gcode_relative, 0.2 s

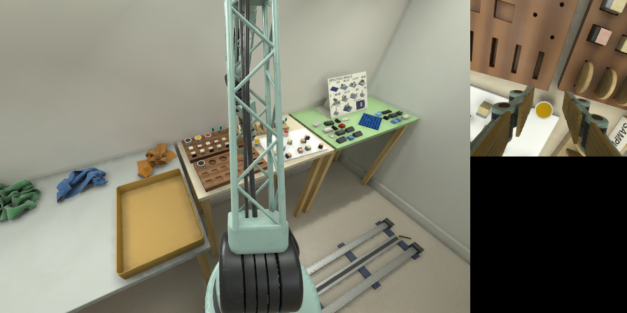R 311 -702 105, -12 -21 -97, 86 -51 0, 50. Base. Camera 15 134 738, 31 -68 -67, -91 -41 0

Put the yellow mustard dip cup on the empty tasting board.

G91 G1 X-20.1 Y-30.7 Z-10.6 A-1.7 B0.7 C-8.8 S49.7
